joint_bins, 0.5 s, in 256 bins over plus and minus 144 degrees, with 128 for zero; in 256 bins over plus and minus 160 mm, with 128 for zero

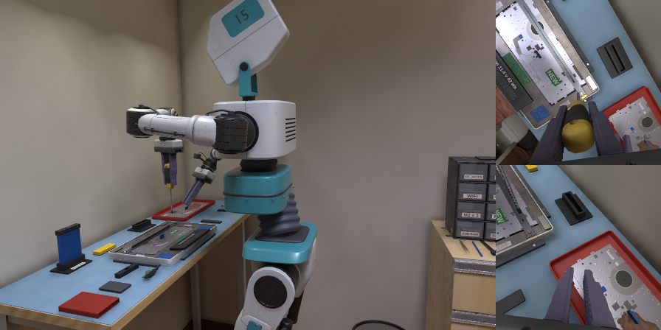R joints 22 77 -40 114 -93 44 -24, 458 -275 71, 40 47 -78, 76 -65 -1, 16. L joints 96 -7 -88 71 -85 93 142, 436 -106 196, 0 0 -100, 90 -43 0, 33. Torso joints 378. Base. Camera -278 1112 449, 30 -94 -14, -95 -30 -2

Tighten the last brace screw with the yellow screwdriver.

128 128 128 128 128 128 128 33 127 126 127 126 127 126 138 46 128 128 128 128
